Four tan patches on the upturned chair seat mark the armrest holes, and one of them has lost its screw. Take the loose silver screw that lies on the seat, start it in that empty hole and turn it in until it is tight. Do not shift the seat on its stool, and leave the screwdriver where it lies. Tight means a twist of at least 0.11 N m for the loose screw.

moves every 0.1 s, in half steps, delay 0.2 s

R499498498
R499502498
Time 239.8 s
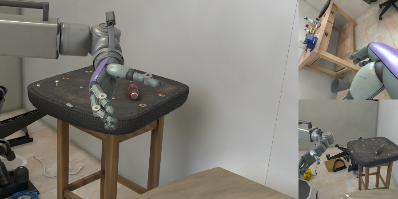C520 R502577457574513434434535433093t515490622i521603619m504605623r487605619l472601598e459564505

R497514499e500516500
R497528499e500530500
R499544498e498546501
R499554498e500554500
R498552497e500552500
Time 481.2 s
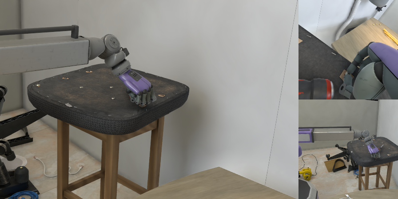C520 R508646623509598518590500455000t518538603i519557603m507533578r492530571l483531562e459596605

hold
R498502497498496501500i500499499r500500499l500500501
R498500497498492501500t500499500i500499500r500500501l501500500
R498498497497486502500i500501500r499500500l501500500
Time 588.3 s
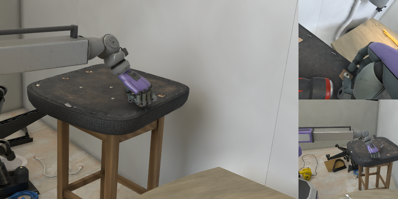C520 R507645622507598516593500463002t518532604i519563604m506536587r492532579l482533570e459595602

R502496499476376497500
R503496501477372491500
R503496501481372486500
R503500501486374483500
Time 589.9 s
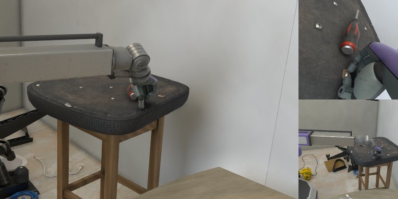C520 R509646622519598499509500600000t518536604i519559604m506536587r492532579l482533570e480595580

R499504498500506500500t500497500i501496499
R499504498501508502500t500500499i500499500r500499499
R499502498499510503500t500504498i500497499m500499497r500499496l501499498
R498502497499514503500i501496498m500498496l501499496
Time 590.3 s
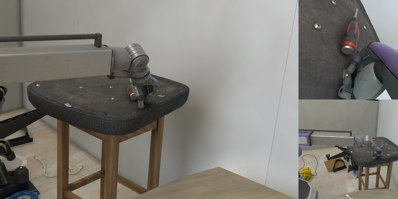C520 R509647622518598498513499599000t517535604i519557603m506536587r492531578l482533570e479595581

R498502497501526504500t501506498i501495498m500498496r500499496
R499502496505562511500t501503498i501496498m500498496r500499496l501499496
R499504496508600519500m500499496r500499496l501500497
R498504494513622520500m500499496r500499496
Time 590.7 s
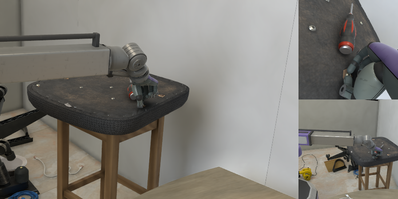C520 R509647622513599496532500595000t517537603i520557603m506534582r492530574l482531566e476595582

R497504495516626516500
R497504495519626511500
R495502496522626507500
R495504496526628502500
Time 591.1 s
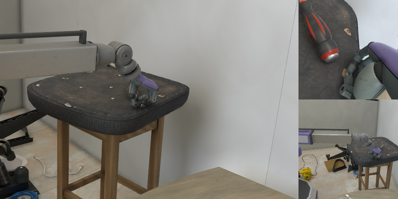C520 R508647622499600502591500541000t517538603i520558603m506533579r492530571l483531564e465595590

R495502496522618497500
R495502496515580497500
R496502498506536498500
hold
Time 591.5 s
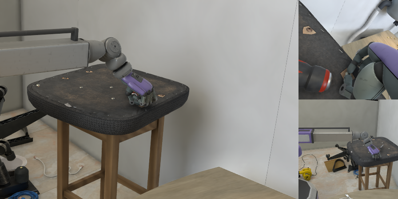C520 R508647622505599516595500469000t518538603i520557603m506533579r492530571l483531564e459596602

R498502497
hold
R498500497500504500500t500501500i500497499m500501501r499500500l501500502
R498496497502508499500t500499500i499500500m500502504r499501503l500500502
R498492497502510499500t500496502i499504501m500503507r500500504l500500502
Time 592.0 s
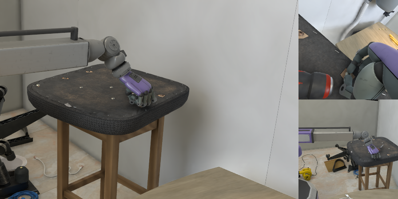C520 R508647622506598516594500465000t518538603i520557603m506533579r492530571l483531564e459597603

R498490497502510499500t500495501i499506502m500502507r500501504l500500502
R496490498502510499500i499505502r500501503l500501502
R497494499502510499500r500501503l500501505
R500496500502508499500
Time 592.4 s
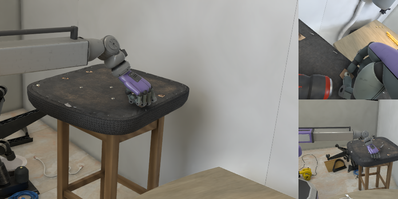C520 R507646622508598517591500459000t518534604i519562604m506536586r492530576l482531566e459596604

R500496500
hold
hold
hold
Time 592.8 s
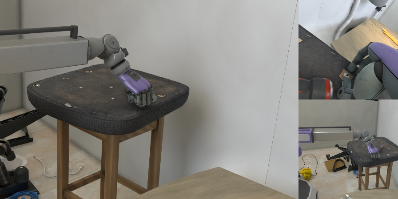C520 R507645622509598517590500456002t518533604i518563605m506536587r492531579l482532570e458595605

R501496497492462503500
R502494499486422504500
R503494498481392503500
R503494498477380498500
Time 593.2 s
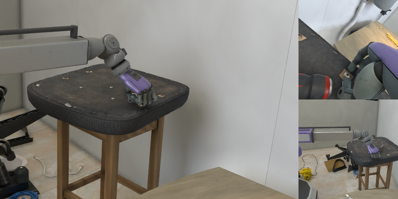C520 R507645622503599514597500478002t518533604i518563605m506536587r492531579l482532570e459595600

R503496501477374494500
R503496501478372488500
R503498501482370483500
R502500499487372480500
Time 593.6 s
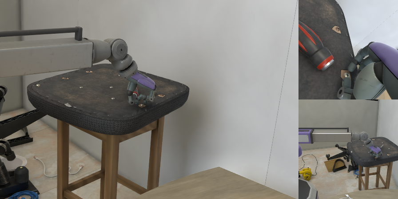C520 R508645622502600496576501565002t518533604i518563605m506536587r492531579l482532570e467593588

R502504499492384481500
R502506499496402483500
R500504500498438489500
R500500500499472496500
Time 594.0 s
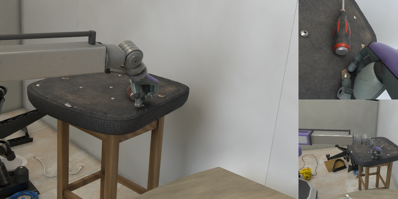C520 R508646622516599497520500598002t518533604i518563605m506536587r492531579l482532570e478594581

hold
hold
hold
Rt500504500i501496499
R499500498t500505500i501495499
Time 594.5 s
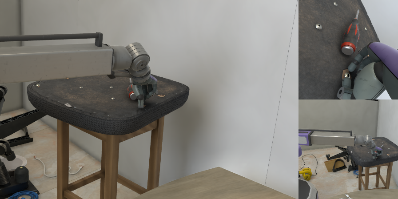C520 R509646622519598498508500600002t518533604i518563605m506536587r492531579l482532570e480595581

R499502498500502500500
R499502498i500495499
R500502500500504500500t500497499i500495499
R500504500500506500500
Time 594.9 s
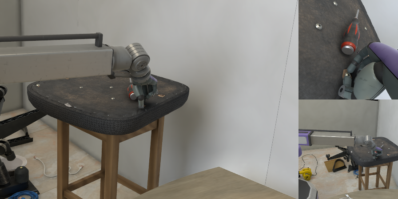C520 R509646622518598498509500600000t518536605i519558604m506536587r492531579l482532570e480595581

R501504497501508502500t500501498i500499499r500500499
R499502496501510502500t501505498i501497498m500499497r500499497l500500498
R499502496499516503500t501506498i501496498m500498496r500499496l501499496
R499502496501528504500i501495498m500498496r500499496
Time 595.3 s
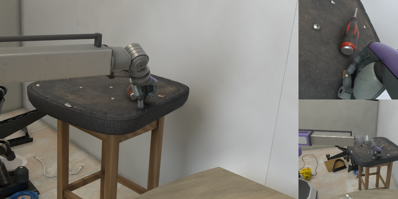C520 R509647623517598498514500599000t518536603i519556603m506536586r492531578l482532570e479595581

R499502496505562511500m500498496r500499496l501499496
R499504496509598518500m500498496r500499496l501499496
R498504494513618520500m500499496r500499496
R497504495517626518500m500499496r500499496l501500497
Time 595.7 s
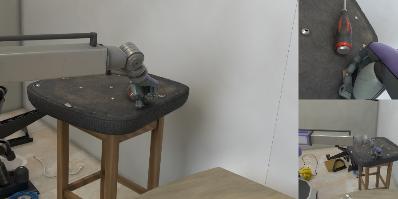C520 R508647622508600496549500587000t518537603i520557603m507533581r492530573l483531564e473595583

R496504493519626511500i501494497m500499496r500499496
R494504494522628507500
R492504496524628503500t500501499i500496498m500501499r500500498
R493502497523620499500m500501501r500501499l500501502
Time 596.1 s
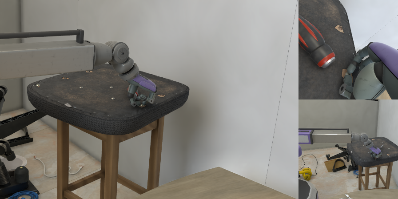C520 R508647622499600506598500521000t518538603i520557603m507532576r492529569l483530561e463596592

R495502496515582497500
R495502496505536497500
Rm500501502r499500500l500500502
hold
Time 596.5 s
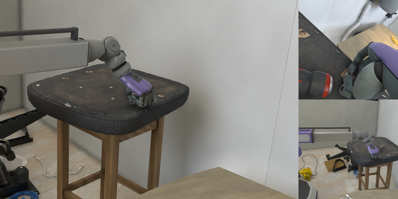C520 R508647622506598516594500466000t518538603i519557603m507533577r492529570l483531562e459596602

hold
R497498495502504499500i501497499m500500501r500501500l501500502
R497494495502508499500t500498500i500501500m500501503r500501503l501500504
R495490496502512499500t499496502i499504501l500500505
R496488498502512499500t499495501i499506502m500501503r500501503l500500505
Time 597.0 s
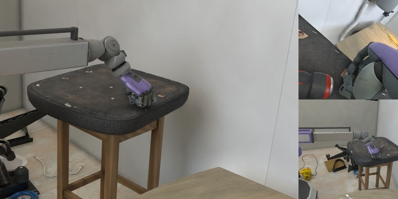C520 R508647622507598516593500463000t519537603i519558603m507534579r492530572l483531564e459596603

R497492499502510499500m500501503r500501503l500501502
R500496500502508499500m500501503r500501503l500501502
R500496500502506499500m500501503l500501502
Rm500501503l500501502
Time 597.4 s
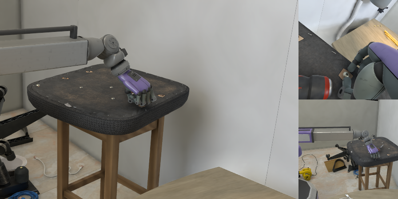C520 R507646622509598517590499457002t518532604i519563605m507535583r492531577l482531568e458596604

Rl500501502
hold
hold
R501496497492462503500
R502494499486422504500
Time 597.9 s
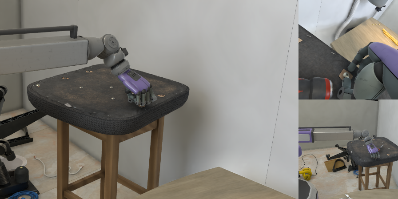C520 R507645622509598517590499456002t518532604i519563605m507536586r492532578l482532570e458596605

R503494498481390503500
R504494499478380500500
R504496499477374494500
R504496499478372488500
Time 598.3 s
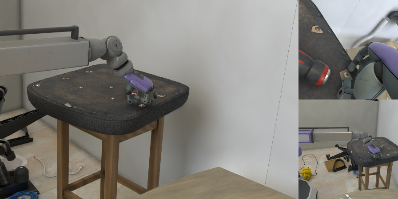C520 R507645622498600506599500517003t518532604i519564605m507536586r492532578l482532570e462594593

R503498501482374483500
R501500502488376482500
R501504502492384481500
R502506499495400482500
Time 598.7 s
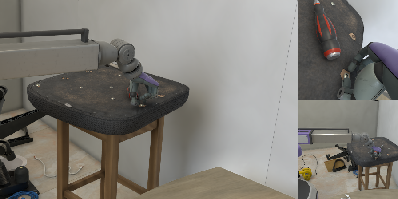C520 R508645622508599494553501585003t518532604i519564605m507536586r492532578l482532570e472593584

R500504500499436488500
hold
R499498498
hold
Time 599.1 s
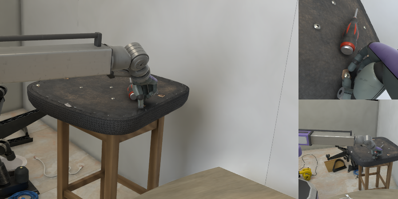C520 R509646622519598499508500600002t518532604i519564605m507536586r492532578l482532570e480595581

R499498498500500500500
Rt500504500i500496499
R499500498t500505500i500495499
R499500498500502500500i500495499
R499502498i501495499
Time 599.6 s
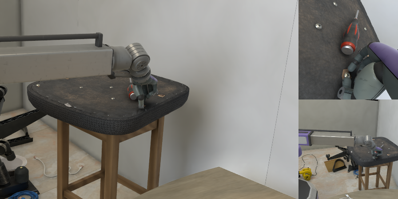C520 R509646622519598499508500600000t518535604i518561604m507536586r492532578l482532570e480595580

R499502498500504500500t500497500i501495499
R500502500500504500500i501496499
R499504498498506501500t500501498i500498498
R498502497499508503500t501506497i501495497m500499496r500499496l501499497
